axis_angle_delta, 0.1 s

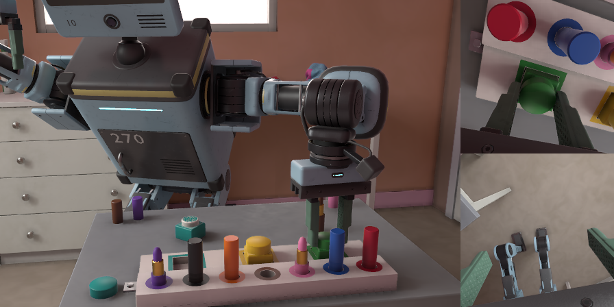R 455 -166 302, 0 0 -100, 0 -100 0, 110. L 555 501 46, 0 0 -100, 44 -90 0, 38. Base. Camera 1221 516 346, -94 -24 -25, -25 97 -1

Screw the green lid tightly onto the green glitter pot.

right position: 0.0 0.0 0.0
left position: 0.1 -0.1 -0.1; rotation: -0.01 -0.01 -1.00 2.7; gripper: 0.1
base: 0.0 0.0 0.0
